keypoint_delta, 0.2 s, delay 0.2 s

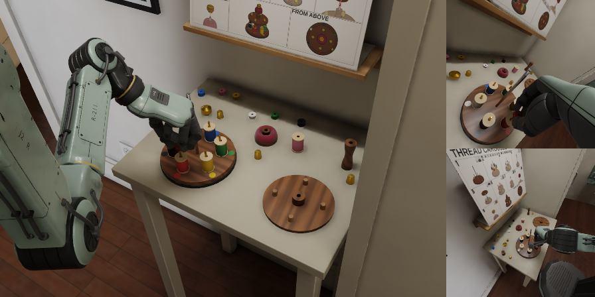R -154 690 729, 0 100 0, 100 0 -4, 11, tips 20 40 149, 31 70 150, 7 70 149, -13 51 67. Camera 800, -5 70 71, 100 8 0

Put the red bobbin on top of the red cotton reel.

R500507501511501500489501501t501510497i499495498m500495498r500500500
